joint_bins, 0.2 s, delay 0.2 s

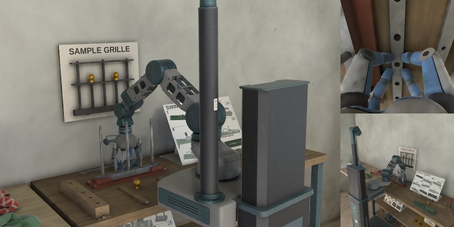R joints 30 -38 47 88 0 45 58, 643 -23 17, 0 0 -100, 65 -76 0, 32, tips 0 -25 156, 26 0 157, 0 26 156, -26 0 157. Torso joints 590. Base. Camera -859 964 600, 76 -63 -19, -64 -77 -2

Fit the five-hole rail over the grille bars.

128 128 127 128 128 129 128 19 128 130 127 127 128 127 128 126 127 130 128 127 128 128 128 128
